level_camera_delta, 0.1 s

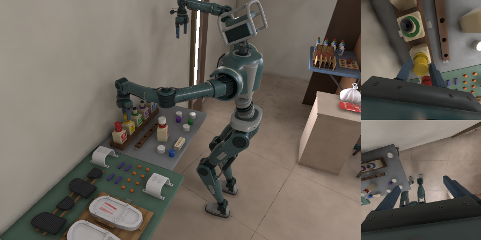R 13 522 1763, 0 100 0, 42 0 91, 110. L -308 835 1209, 0 100 0, 61 0 -79, 44. Base. Camera 985, 1 58 81, 100 -1 0

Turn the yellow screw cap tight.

R500500500 L499500501500443500500 B500500500
